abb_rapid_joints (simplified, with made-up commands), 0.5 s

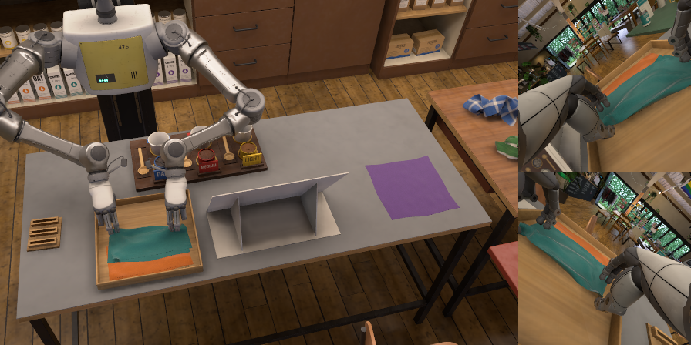R joints 93 45 -113 113 27 -61 117, 690 -73 866, 21 1 -98, 98 3 21, 38, tips 14 23 134, 25 78 136, 7 78 135, -11 43 71. L joints 60 47 -69 108 24 -69 77, 721 121 868, 20 -2 -98, -97 10 -20, 39, tips 14 -23 134, 26 -79 136, 7 -78 135, -11 -43 71. Torso joints 646. Base. Camera 1761 104 2231, -65 18 -74, 24 97 3
T_ROB_R: MoveAbsJ [93.3,45.4,-113.3,112.8,26.9,-60.9,117.3], v10, fine, tool0;
T_ROB_R: g_MoveTo 38.4;
T_ROB_R: Set_thumb [14.1,23.4,133.9];
T_ROB_R: Set_index [25.2,77.9,135.6];
T_ROB_R: Set_middle [6.7,78.1,135.2];
T_ROB_R: Set_ring [-10.7,43.3,70.9];
T_ROB_L: MoveAbsJ [59.6,46.9,-68.9,108.0,24.3,-68.9,76.6], v10, fine, tool0;
T_ROB_L: g_MoveTo 39.0;
T_ROB_L: Set_thumb [14.0,-23.1,134.3];
T_ROB_L: Set_index [25.9,-78.5,135.5];
T_ROB_L: Set_middle [6.9,-78.0,135.0];
T_ROB_L: Set_ring [-10.7,-43.3,71.0];
Set_torso [645.9];
Set_base [0.0,0.0,0.0];

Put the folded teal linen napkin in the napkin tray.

T_ROB_R: MoveAbsJ [96.6,47.7,-111.9,116.3,30.6,-62.2,115.5], v80, fine, tool0;
T_ROB_R: g_MoveTo 38.8;
T_ROB_R: Set_thumb [14.1,23.5,133.9];
T_ROB_R: Set_index [25.2,78.1,135.6];
T_ROB_R: Set_middle [6.7,78.3,135.3];
T_ROB_R: Set_ring [-10.7,43.2,70.5];
T_ROB_L: MoveAbsJ [62.3,48.7,-67.6,111.7,27.9,-72.0,76.4], v80, fine, tool0;
T_ROB_L: g_MoveTo 39.2;
T_ROB_L: Set_thumb [14.3,-22.9,133.5];
T_ROB_L: Set_index [25.9,-78.5,135.6];
T_ROB_L: Set_middle [6.9,-78.1,135.1];
T_ROB_L: Set_ring [-10.7,-43.3,71.1];
Set_torso [646.8];
Set_base [0.0,-0.1,0.0];
